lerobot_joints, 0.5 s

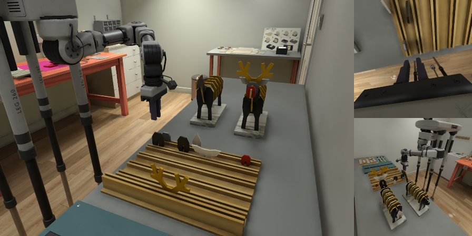R joints -81 95 95 138 91 84 -55, 555 74 137, -1 1 -100, -3 -100 -1, 18. Torso joints 677. Base. Camera 955 -640 493, -37 83 -41, 92 40 -2
{"j1.pos": -81.2, "j2.pos": 94.5, "j3.pos": 94.8, "j4.pos": 137.9, "j5.pos": 90.7, "j6.pos": 84.3, "j7.pos": -54.9, "grip.pos": 17, "t1.pos": 676.7, "forward.pos": 0.0, "left.pos": 0.0, "turn_left.pos": 0.0}

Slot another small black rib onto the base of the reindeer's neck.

{"j1.pos": -77.7, "j2.pos": 92.3, "j3.pos": 100.1, "j4.pos": 138.1, "j5.pos": 96.2, "j6.pos": 82.2, "j7.pos": -58.7, "grip.pos": 17, "t1.pos": 676.8, "forward.pos": 0.2, "left.pos": 0.2, "turn_left.pos": 0.0}
